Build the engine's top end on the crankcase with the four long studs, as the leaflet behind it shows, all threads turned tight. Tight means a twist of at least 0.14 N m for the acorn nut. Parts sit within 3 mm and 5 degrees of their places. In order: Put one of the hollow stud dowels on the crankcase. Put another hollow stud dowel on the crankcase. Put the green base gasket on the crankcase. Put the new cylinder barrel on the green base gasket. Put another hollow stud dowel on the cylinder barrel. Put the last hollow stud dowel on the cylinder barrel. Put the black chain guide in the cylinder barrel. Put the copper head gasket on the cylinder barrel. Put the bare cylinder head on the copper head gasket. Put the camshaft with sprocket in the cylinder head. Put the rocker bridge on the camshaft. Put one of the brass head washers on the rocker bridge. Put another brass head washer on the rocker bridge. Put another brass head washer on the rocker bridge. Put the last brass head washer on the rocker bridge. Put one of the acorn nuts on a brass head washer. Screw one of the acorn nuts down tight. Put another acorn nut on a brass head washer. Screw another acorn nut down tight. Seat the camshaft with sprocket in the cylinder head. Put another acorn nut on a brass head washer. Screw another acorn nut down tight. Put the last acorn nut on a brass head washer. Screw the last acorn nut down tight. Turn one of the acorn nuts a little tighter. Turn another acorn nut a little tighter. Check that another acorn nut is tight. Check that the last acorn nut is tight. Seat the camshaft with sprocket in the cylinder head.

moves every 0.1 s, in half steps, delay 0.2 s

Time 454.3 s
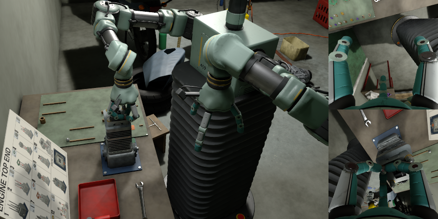C540 R471686463500600500435500576009t500488632i512507631m490506632e449619530 L536647410500600500449500586142t500582647i571459647m429459647e595611380

R501496504500638500500
R501496504500636500500
R501496504500636500500
R501496504500636500500
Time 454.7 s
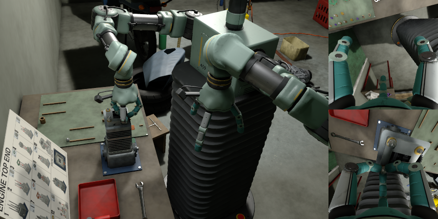C540 R471686463500600500515500599009t500488632i511506632m489505632e448624530 L536647410500600500448500586142t500582647i571459647m429459647e595611380

R501496504500638500500
R501496504500636500500
R501496504500636502500e500536492
R501496504500636502500
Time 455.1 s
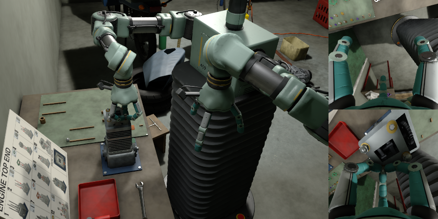C540 R471686463500600500585500553009t500488632i511506631m489505632e447629530 L536647410500600500449500586142t500582647i571459647m429459647e595611380

R501496504500638500500i493495495
R501496504500638500500
R501496504500636500500
R503496505500636500500
